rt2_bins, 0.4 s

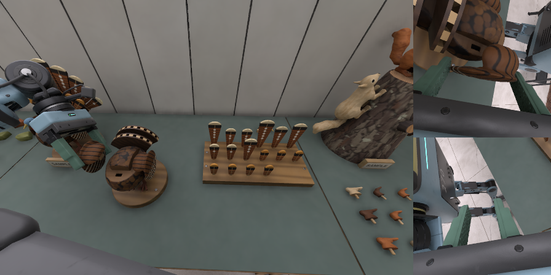R 324 -254 329, -24 68 -69, 93 -4 -37, 35. L 377 352 158, -34 -61 -71, -83 -16 53, 87. Base. Head 13 46. Camera 205 19 475, 68 16 -72, 23 -97 0

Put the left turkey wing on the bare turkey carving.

0 127 125 129 127 127 128 174 133 124 118 130 127 128 77 128 128 128 128 128
